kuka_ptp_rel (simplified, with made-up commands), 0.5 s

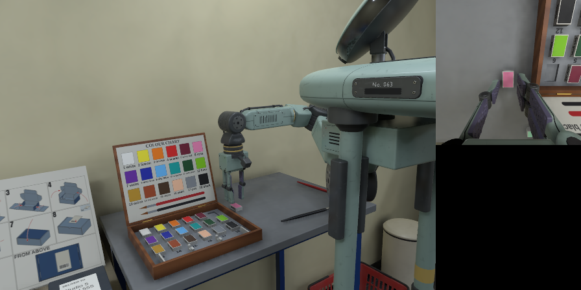R joints 33 110 -73 127 116 -91 91, 510 206 52, 0 0 -100, -11 99 0, 34. Torso joints 575. Base. Camera -354 620 422, 90 -38 -20, -40 -92 -6

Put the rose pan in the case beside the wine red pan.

PTP_REL {A1 -0.21, A2 -1.59, A3 -3.00, A4 1.97, A5 -3.07, A6 1.90, A7 1.04}
GRIP(37.0)
